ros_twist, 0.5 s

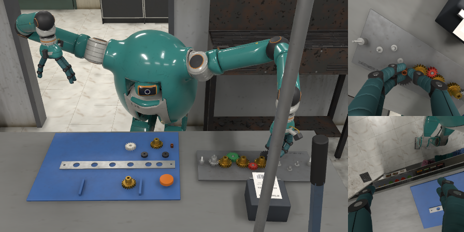R 301 -319 211, 0 0 -100, 0 100 0, 126, tips 0 -75 146, 12 74 147, -12 74 147. L 396 580 77, 0 0 -100, 66 -75 0, 1, tips 0 11 145, 12 -8 146, -12 -7 146. Base. Camera 1438 471 902, -80 -21 -56, -25 97 0

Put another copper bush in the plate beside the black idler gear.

right_twist: {linear: {x: 0.000, y: 0.000, z: 0.000}, angular: {x: 0.00, y: 0.00, z: 0.00}}
right_gripper: {position: 0.126}
right_thumb: {thumb_x: 0.000, thumb_y: 0.000, thumb_z: 0.000}
right_index: {index_x: 0.000, index_y: 0.000, index_z: 0.000}
right_middle: {middle_x: 0.000, middle_y: 0.000, middle_z: 0.000}
left_twist: {linear: {x: -0.005, y: 0.008, z: -0.035}, angular: {x: 0.00, y: 0.00, z: 0.05}}
left_gripper: {position: 0.000}
left_thumb: {thumb_x: 0.000, thumb_y: 0.000, thumb_z: 0.000}
left_index: {index_x: 0.000, index_y: 0.000, index_z: 0.000}
left_middle: {middle_x: 0.000, middle_y: 0.000, middle_z: 0.000}
cmd_vel: {linear: {x: 0.000, y: 0.000}, angular: {z: 0.000}}
